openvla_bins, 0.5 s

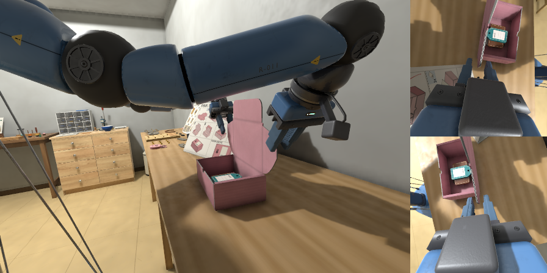R 164 14 406, -9 66 74, 97 -11 22, 24. L 89 -27 713, 21 86 -47, -97 11 -22, 31. Base. Camera 264, -7 -98 -18

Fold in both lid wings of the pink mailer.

127 138 139 128 128 129 65 129 132 126 128 128 128 64 128 128 128
